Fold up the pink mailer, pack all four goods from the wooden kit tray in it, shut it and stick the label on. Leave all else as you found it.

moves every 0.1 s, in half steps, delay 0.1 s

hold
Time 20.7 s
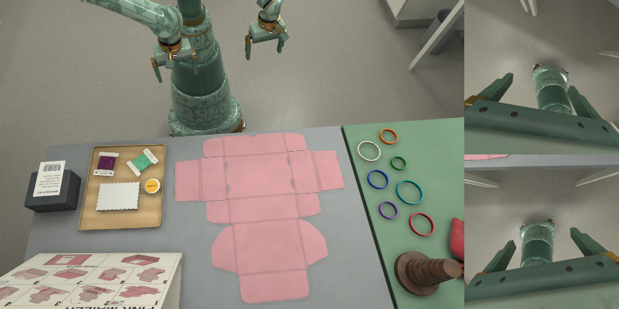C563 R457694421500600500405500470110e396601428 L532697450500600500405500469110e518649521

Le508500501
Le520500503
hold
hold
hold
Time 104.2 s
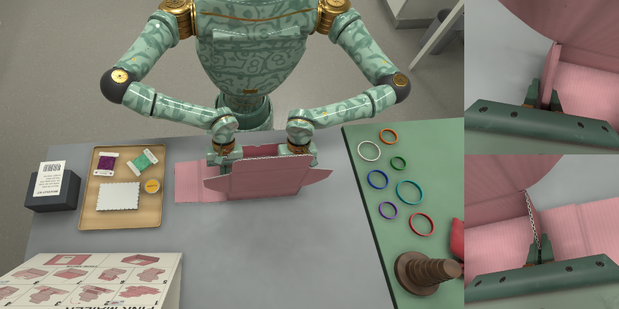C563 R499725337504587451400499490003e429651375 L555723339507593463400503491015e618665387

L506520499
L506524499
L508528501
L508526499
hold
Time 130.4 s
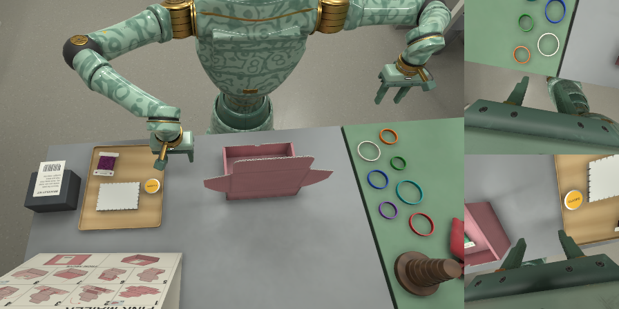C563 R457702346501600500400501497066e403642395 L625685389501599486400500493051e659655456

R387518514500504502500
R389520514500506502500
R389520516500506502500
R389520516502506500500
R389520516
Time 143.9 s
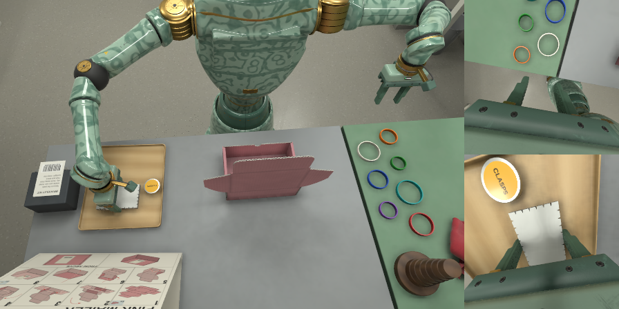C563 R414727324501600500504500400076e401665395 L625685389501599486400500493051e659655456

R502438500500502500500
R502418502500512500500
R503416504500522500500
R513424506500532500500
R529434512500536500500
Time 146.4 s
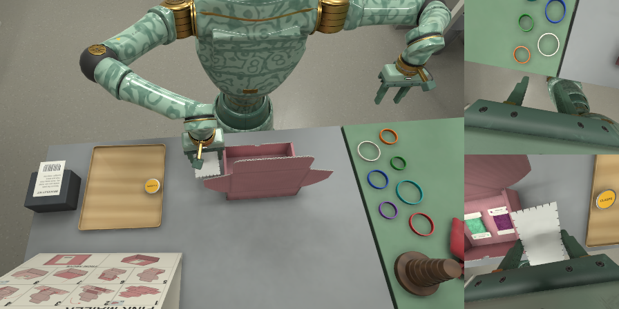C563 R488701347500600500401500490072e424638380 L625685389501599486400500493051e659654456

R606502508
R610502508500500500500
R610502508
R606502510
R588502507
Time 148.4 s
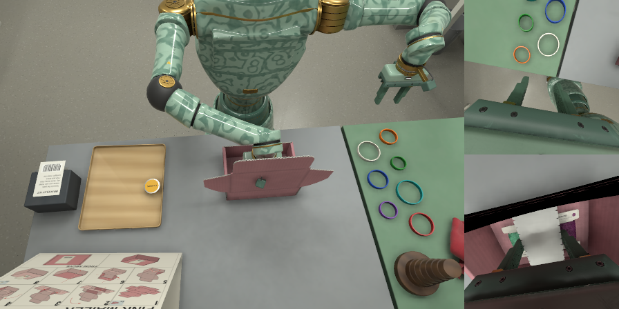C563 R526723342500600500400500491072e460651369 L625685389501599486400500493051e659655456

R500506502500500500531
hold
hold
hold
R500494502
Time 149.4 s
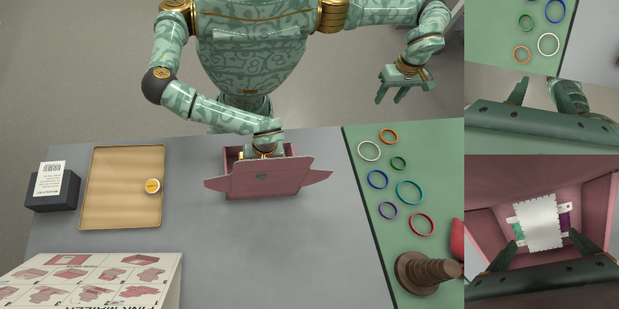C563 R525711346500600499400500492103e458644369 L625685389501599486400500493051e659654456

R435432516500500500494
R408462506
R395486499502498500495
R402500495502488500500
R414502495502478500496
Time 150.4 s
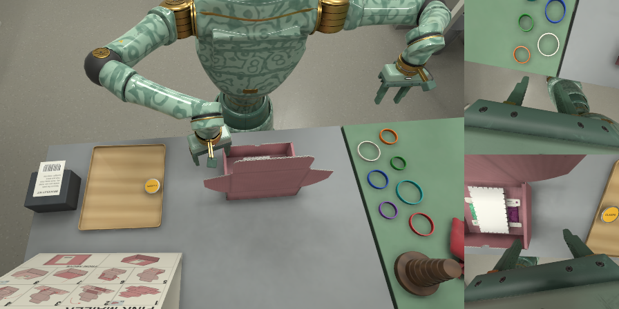C563 R484699346500600499409500458079e420641381 L625685389501599486400500493051e659655456

R432502497500464500496
R432502495500464500500
R432504495500462502495
R435506492500462502500
R435512490500462502500
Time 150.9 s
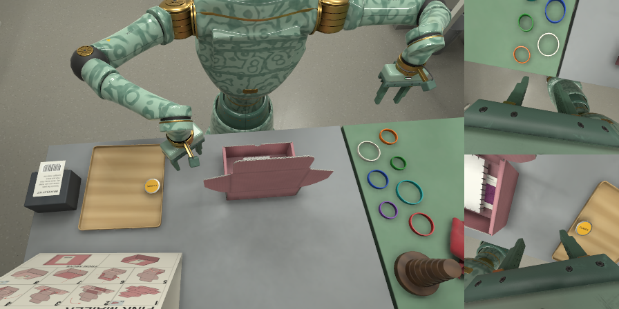C563 R467701345500600500429500430070e409646389 L625685389501599486400500493051e659655456

R436516484500464500500
R438522482500464500500
R440524478500464500500
R443526476500462502497
R443528476498462502500
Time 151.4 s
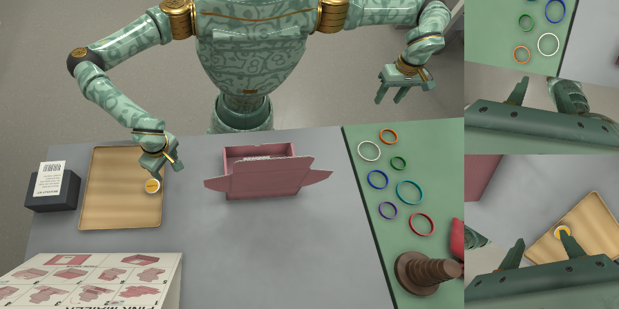C563 R453705340501600500453501412070e403652393 L625685389501599486400500493051e659655456

R444528479498462502500
R446524479498466500500
R456520482500472500500
R473512490500482502500
R490504497
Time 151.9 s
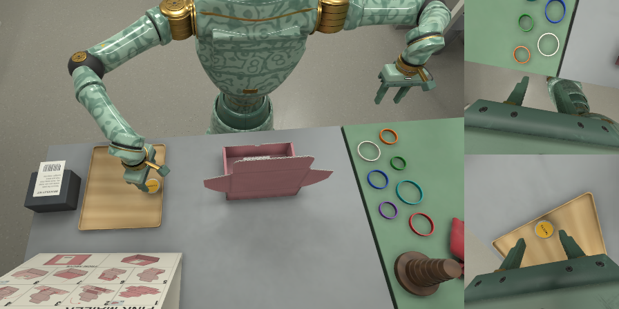C563 R439712334500600501482501402067e401658396 L625685389501599486400500493051e659655456

hold
hold
hold
R501526496
R499550492
R499560494
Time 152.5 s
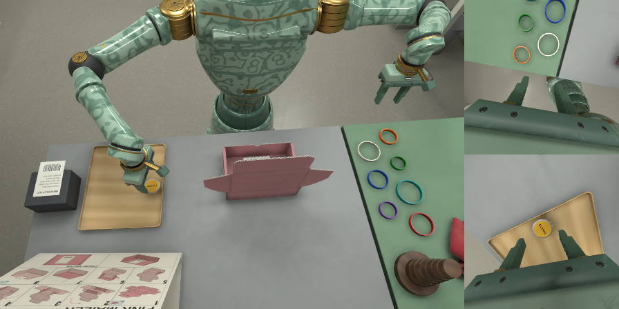C563 R439716333500600500483500401067e401660395 L625685389501599486400500493051e659654456

R498552498
R500540502
R500528502
R500514500
hold
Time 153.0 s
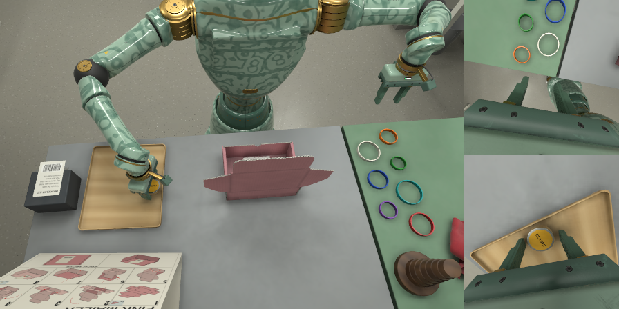C563 R439727333500600500483500402067e402664395 L625685389501599486400500493051e659654456

hold
R500498502500500500477
hold
R500500500
hold
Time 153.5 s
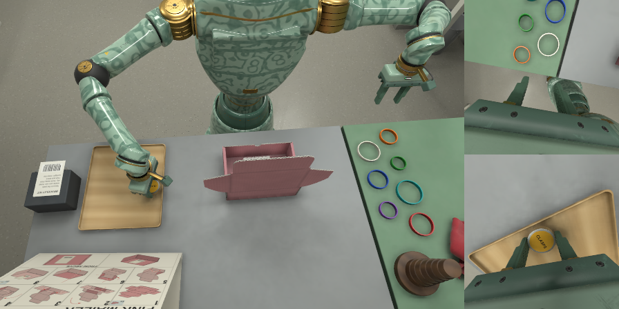C563 R439727333500600500483500402051e402665395 L625685389501599486400500493051e659654456

R500494500
R500470502500500500490
R500440502498502500500
R502426502500514500500
R504424502500526498500
R508430503502534498500
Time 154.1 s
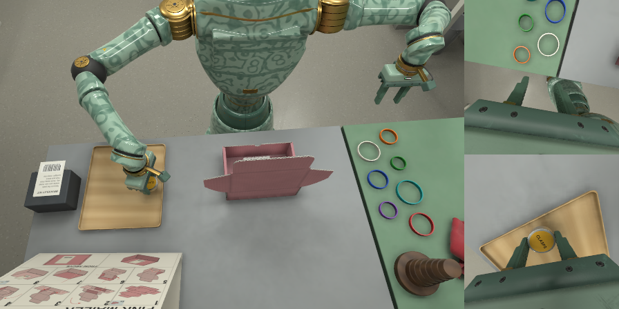C563 R439715333500600500476500403050e401659395 L625685389501599486400500493051e659654456

R515436508502538500500
R532448516502538500500
R550460522500536500500
R559476528500536500500
R563488528500536500500
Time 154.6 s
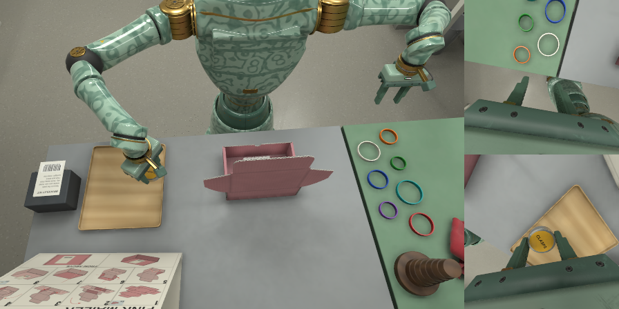C563 R447702336500600499446499416050e403651394 L625685389501599486400500493051e659654456

R563494528502538498500
R565494528502538498500
R565494525500538498500
R568496521500536500500
R569498515500536500500
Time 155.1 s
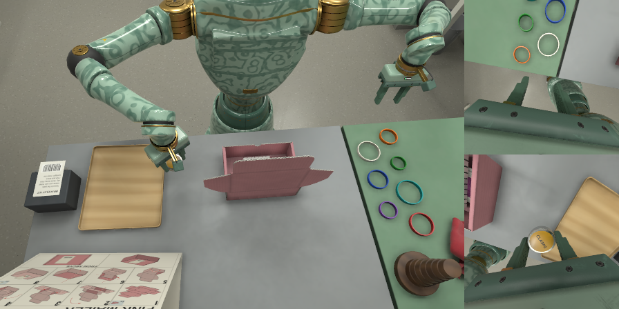C563 R463700344500600499421500439050e408647389 L625685389501599486400500493051e659654456

R569500513502536498500
R569500509500538498500
R570500507500538498500
R570500505500536500500
R570500505500536500500
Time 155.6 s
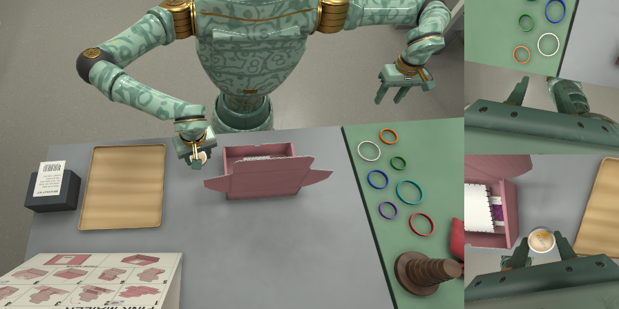C563 R482701346500600500405500469050e420642381 L625685389501599486400500493051e659654456

R574500505500534498500
R578500506500528498500
R590500507500516498500
R602502509
R608502510
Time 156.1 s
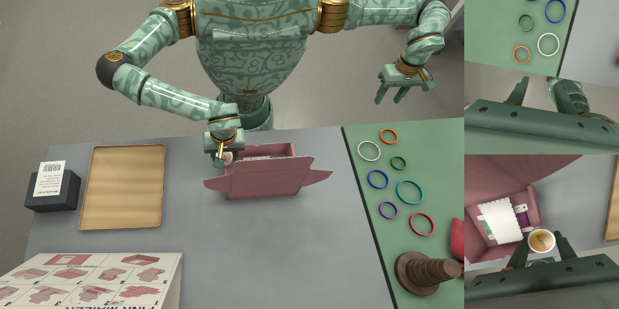C563 R500701348500600500400500491050e433638375 L625685389501599486400500493051e659654456

R604502509
R584500507
R562500506
R534500504
hold
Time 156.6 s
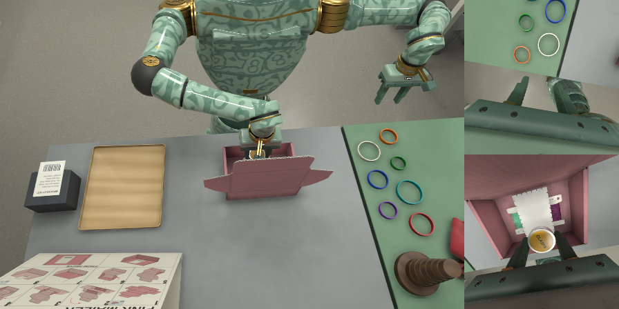C563 R524702350500600500400500492050e456638371 L625685389501599486400500493051e659654456

R500498500
hold
hold
hold
R501520474
R502544452
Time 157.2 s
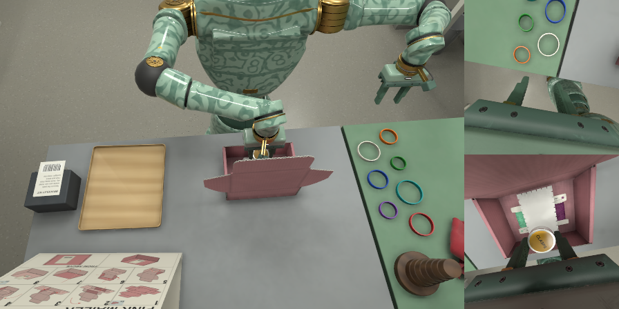C563 R525702350500600500400500491050e456639371 L625685389501599486400500493051e659654456

R501566460
R500574484
R498566500
R498550502
R500526500
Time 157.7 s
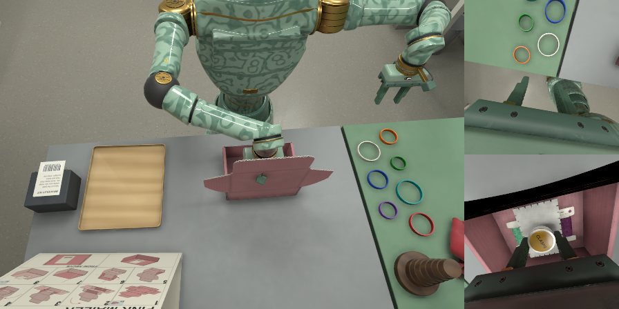C563 R525718343500600500400500491050e458650369 L625685389501599486400500493051e659654456

R500508500500500500516
R500500502
hold
hold
R500494502
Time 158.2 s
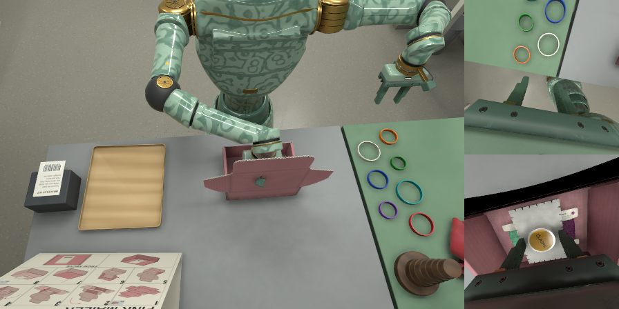C563 R525721343500600500400500491066e459651369 L625685389501599486400500493051e659654456

R499474508
R498450516
R499428524
R498416530
R492410533
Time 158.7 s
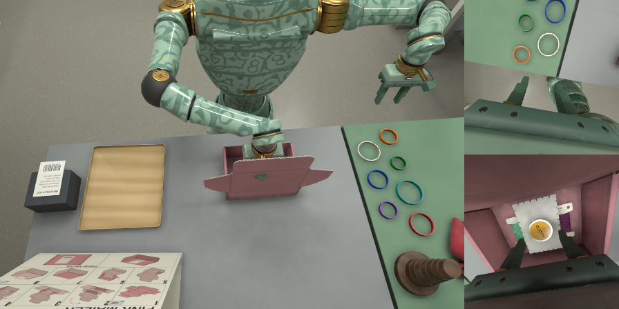C563 R525709347501600500400500491066e456642370 L625685389501599486400500493051e659654456

R485410536
R475414539
R469424538
R479452525
R491480511
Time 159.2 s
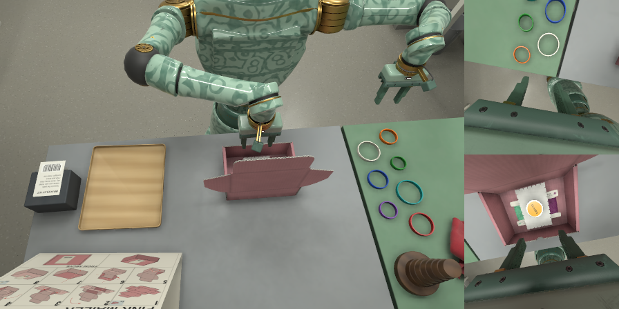C563 R520688355501600499400501492066e449628375 L625685389501599486400500493051e659654456

hold
R500500500
B499500500
B491498498
B479495496
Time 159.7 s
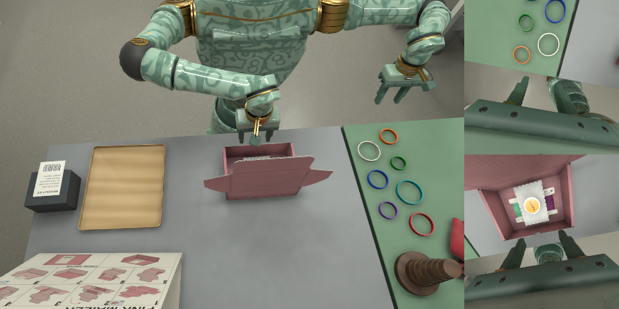C563 R519688356500600500400500492066e449628375 L625685389501599486400500493051e659655456

L497496508500500500500 B472494495
B475495496
hold
L503504492
hold
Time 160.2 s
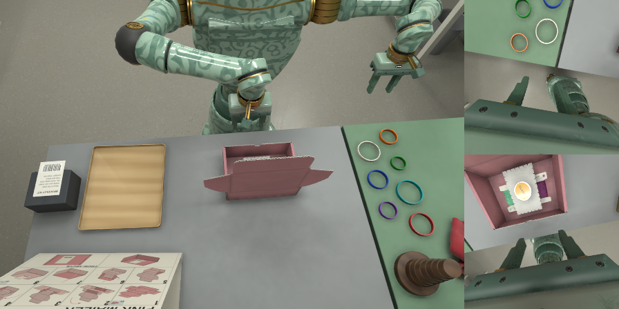C563 R515687367500600499400500493066e445628386 L621684399501599486400500494051e656654464

hold
hold
hold
hold
R485490490500486500497 L482492482500512500500
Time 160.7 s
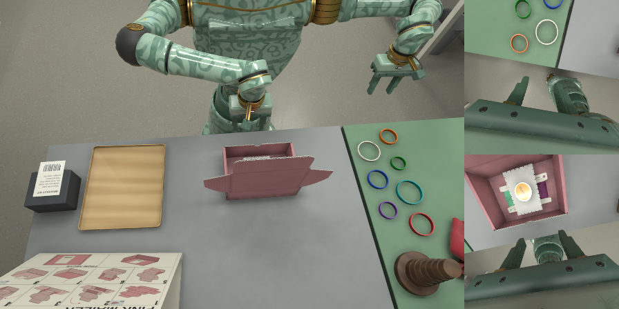C563 R515688366500600500400500493066e445628386 L621685398501599486400500494051e656654464

R472480482500472500500 L462484467502526498500
R465476477500464500500 L449480455502534498500
R465478475500462500500 L448480451502536498500
R465476477498462500500 L450480453502538498500
R465476477498464500496 L450480453502538498497
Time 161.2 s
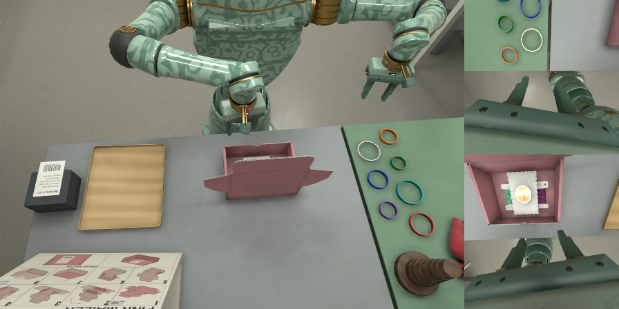C563 R509683361500600500405501470063e440629386 L612681389499599488401501516051e654650450

R465476477500464500500 L448480453502536498500
R465478477500464502500 L448480451502536498500
R467478478500464502500 L448480451502536498500
R467476478500464500497 L448478451500536498500
R465476477500464500500 L448478453500538498500
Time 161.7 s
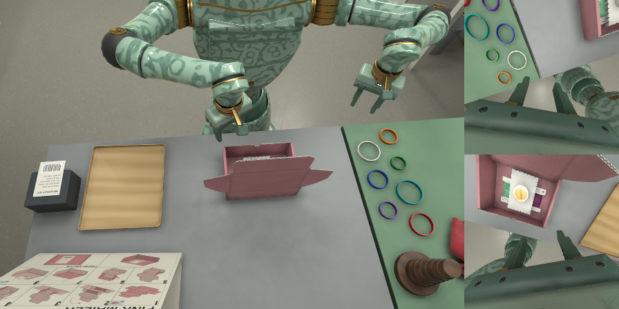C563 R499677354500600500422500438056e434631387 L598675375498600492414502551048e645644427

R465476477498464502500 L448480453502538498500
R467476478498464502500 L450480453502536498500
R467478478500464500497 L450480451502536498500
R467478476500464500500 L448478451500536498500
R467478474500464500500 L448480451500536498500
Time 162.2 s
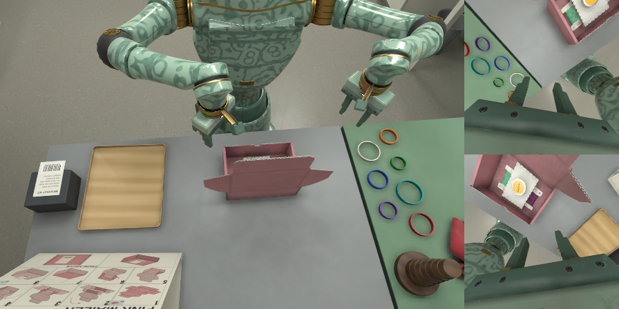C563 R490671348500600501446501416053e431633387 L584670362497600495436502576048e632641411

R472480468498464500500 L450480451500538498500e441480454
R476486465498464500497 L450482451502538498500e437476458
R485494458498464502500 L454482448502536498500e433486457
R494498455498464502500 L459488442500536498497e433496459
R500504454500464502500 L468498435500536498497e432502463
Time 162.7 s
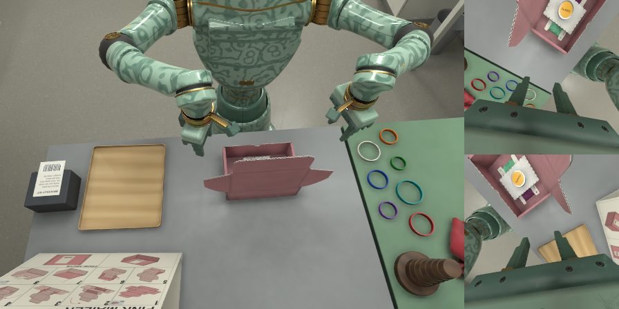C563 R484667338500600500477500403050e436636385 L571665349498600499464501593048e615637399

R506508454498464500496 L477502430500536498500e428496467
R510510455498464500500 L485508426500530498500
R510512455498468500500 L492514424498524498500
R512514451498482500500 L495518429
R512514451498494502500 L497516441498504500500
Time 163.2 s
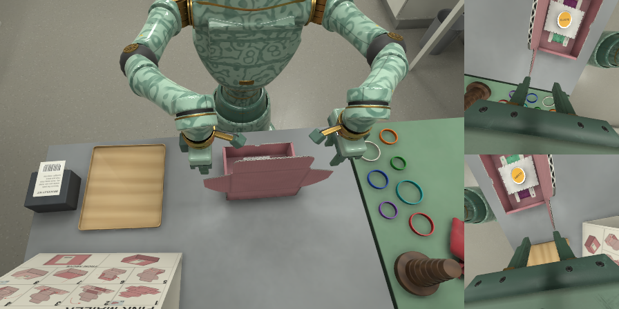C563 R486669326501600501508501400046e449640382 L567667330500600501491499600045e594638390

R508508471 L500508470
hold
hold
L502498500
R500500500
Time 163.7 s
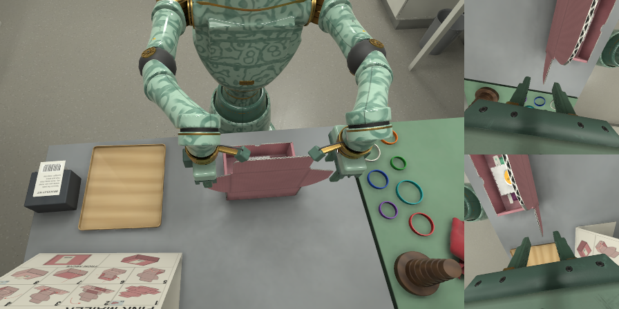C563 R488671321500600500509500400046e456640381 L566669324500600500492500600045e588639389

hold
hold
hold
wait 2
R499498504 L500498502
hold
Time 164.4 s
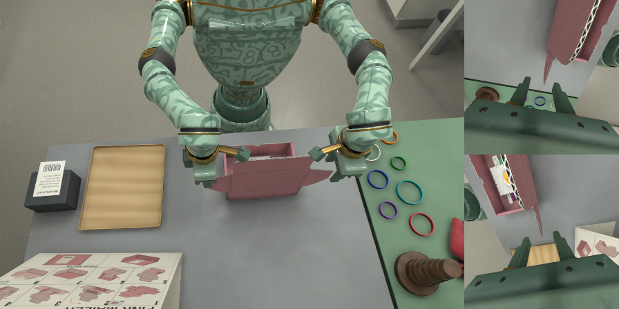C563 R488671321500600500508500400046e455640381 L567669324500600500491500600045e588639389

hold
hold
R502530502500500500492 L499530510500500500494
R501558504500500500489e477546491 L498558518500500500490
R504562502e479552493 L498562516
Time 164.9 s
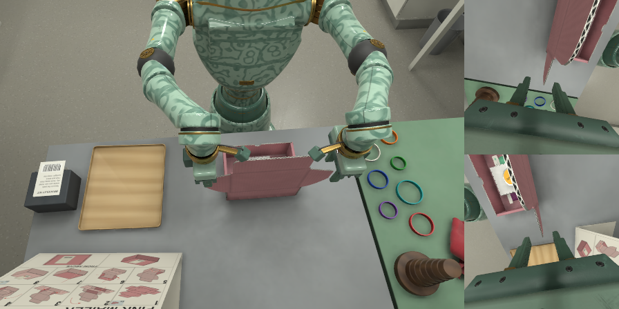C563 R488675321500600500509500400035e452645380 L566673325500600500491500600035e594643389

R502542502 L499544510
R501520504 L497520508
R499506504
hold
L500500502
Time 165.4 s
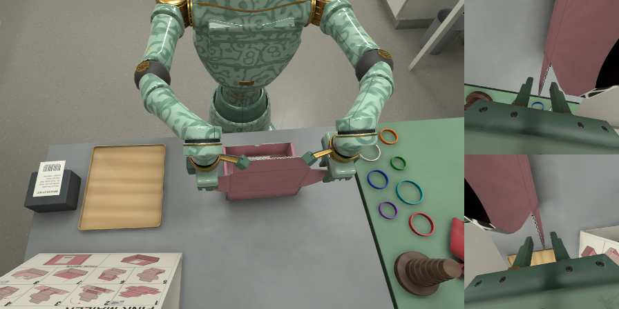C563 R488683322500600500508500400035e451649380 L566681327500600500491500600035e597647389

R500500502500500500465 L500500502500500500465
R500498502
hold
hold
R502498502500502500500 L500498502500498500500
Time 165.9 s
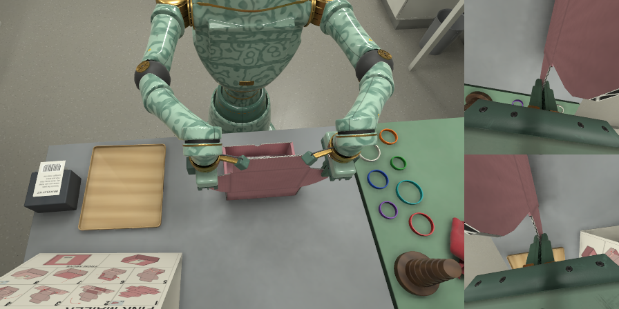C563 R488683321500600500508500400002e451650380 L566681327500600500491500600002e597647389

R501498510498514500500 L499500510498484500500
R502498518496528499500 L498500518498470500500
R501498524496536499500 L497500524496464499500
R503498523496538498500 L495500524498462500500
R503498523496538498500 L493500521498462500500
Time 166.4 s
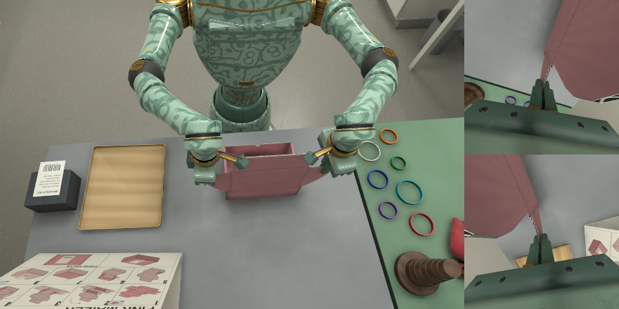C563 R488683325500600497488497401002e444649381 L566681330500600497471503596002e603646391

R505498523498538498500 L493502521498462500500
R507498521498538498500 L491502521498462502500
R509498521497540496500 L491502521498462502500
R510500519497540496500 L490502519498462502500
R510500519497538496500 L488502519498462502500
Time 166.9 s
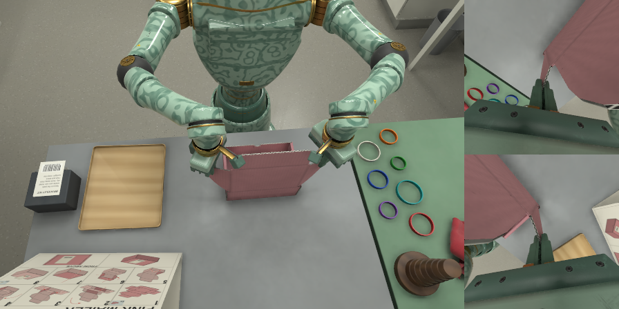C563 R490684330500600494455495411002e438647382 L564681335500600494440505580002e608644393

R510500519497536496500 L488504517498462502500
R512500518497538496500 L488504517498462502500
R514500516497538496500 L486504514498462502500
R514500516497538496500 L486504514496462501500
R514500516497536496500 L486504512496462501500
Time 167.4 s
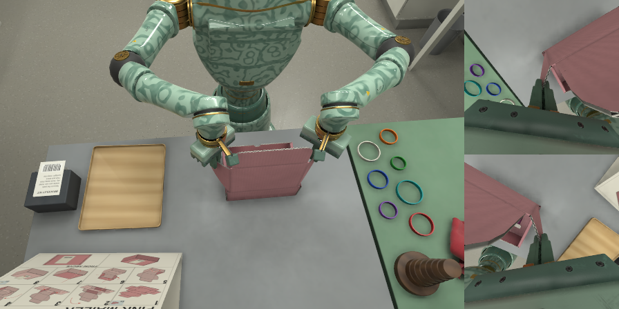C563 R492684335500600491427494432002e435644383 L560682339501600491416506554002e610640395

R514500514497536496500 L484504512498464504500
R517500512499538494500 L485504510498464504500
R517500512497538494500 L483504508496462503500
R517500512497538494500 L483506508496462503500
R517500510497536494500 L483506506496462503500
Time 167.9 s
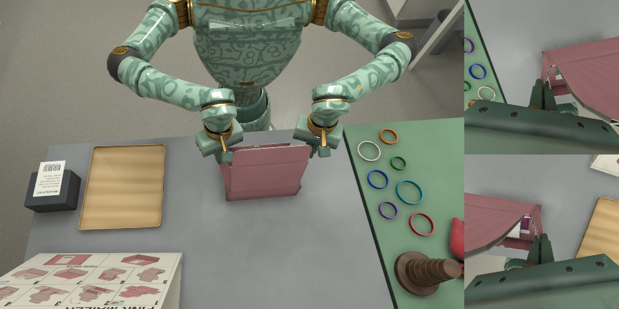C563 R496685338501599487408495460002e435641384 L556682341501599487403504523002e609637396

R519500508497536494500 L483506504496462503500
R519500508495536493500 L483506504496464503500
R514506514487530492500e490502503 L487512510486472502500
R510514519477522493500 L490520517476480501500
R503520527470510494500 L493526525468488500500e533512512
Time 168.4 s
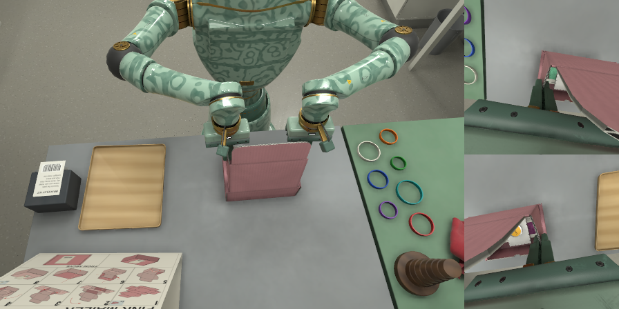C563 R500686340501598481401499488002e435639384 L552684343502598481400501495002e609635396

R500524528466502496500 L498530528466496498500
R499528526464498497500 L501534526464502495500
R497530524464498497500 L501536524464504495500
R495532522464498497500 L501538522464502495500
R497532520464498497500 L502538518466500496500
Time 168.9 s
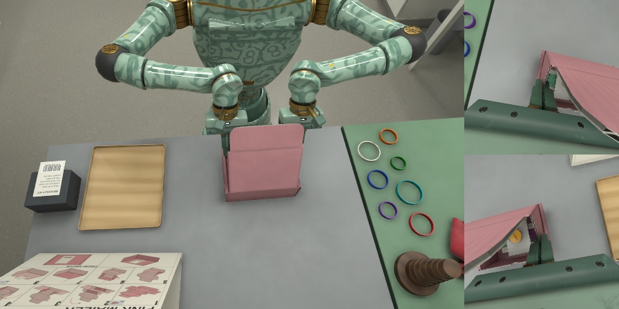C563 R500694347504585448400500492002e425645387 L551691349504585448400500491002e617639399

R498530516468500498500 L500536516468500496500
R498528512472500498500 L500532512472500496500
R499524508476500497500 L501528508478500497500
R499518506482500498500 L501522506482500498500
R499510504490500499500 L501514504490500499500
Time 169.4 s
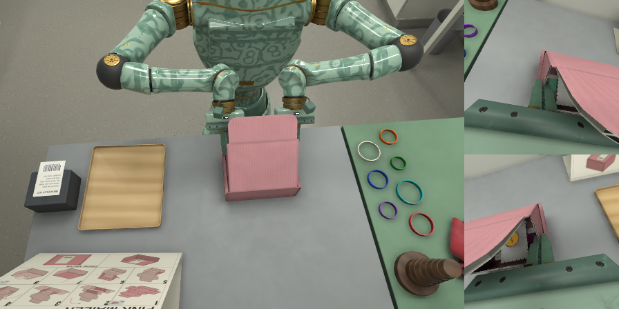C563 R500701350506569428400500491002e424652387 L550698353506569428400500491002e617644398

hold
L502504500
hold
L500500500500500500500
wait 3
L500498502
hold
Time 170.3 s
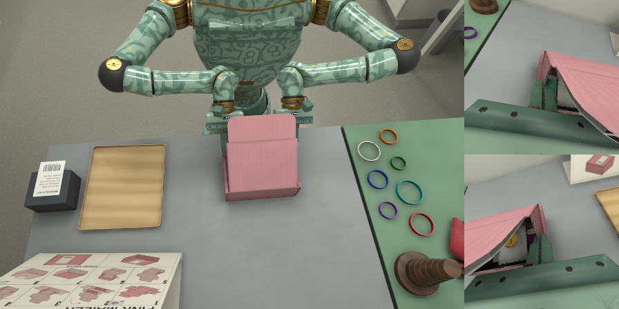C563 R499702351507565424400500491002e425654386 L550700353507565425400500491002e616645397

R500498502
hold
L500498502500500500500
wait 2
L500500500
hold
R502498502500500500528 L500500500500500500528
hold
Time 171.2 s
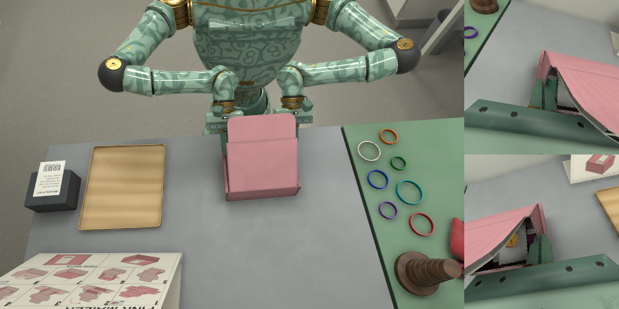C563 R499702351507566425400500491002e425653386 L550699353507566425400500491002e616645397

hold
R500500500
hold
hold
R498492512504500501500 L501492510504500501500
R498478532514500500500 L500480530516500500500
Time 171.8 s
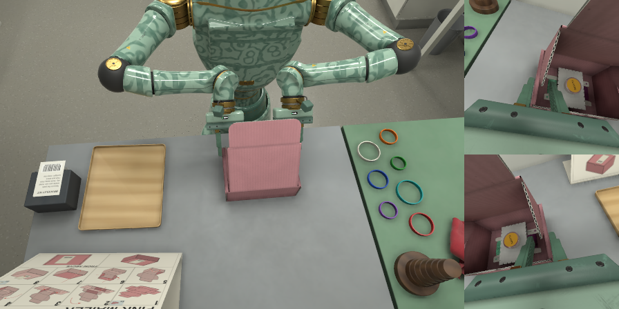C563 R500702351507566425400500491030e425653386 L550700353507566425400500491030e616645397

R498458548522498503500 L502468547526500501500
R501440555529492510500 L505462555532500502500
R506436549525484513500 L520466551534500502500
R514444532512476514500 L548476536532500502500
R520456521500468514500 L572490517532500502500
